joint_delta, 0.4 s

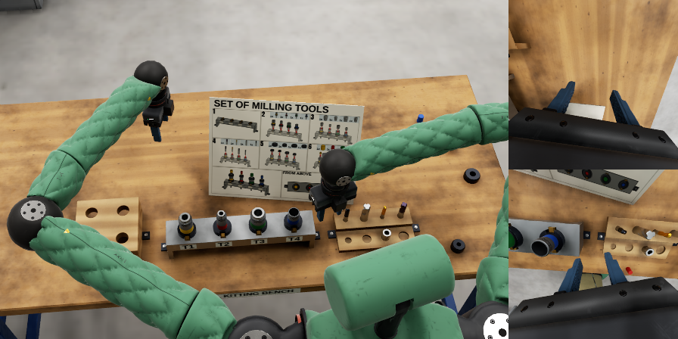R joints 103 28 -97 132 -82 82 83, 496 31 947, 1 1 -100, 33 -94 0, 41. L joints 110 62 -111 95 -81 85 108, 802 477 952, 0 0 -100, 97 -23 0, 65. Torso joints 566. Base. Camera -387 272 2426, 57 -3 -82, -5 -100 0

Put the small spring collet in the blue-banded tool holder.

R488624461564457496515500 L498500499499499497499500 T503 B500500500
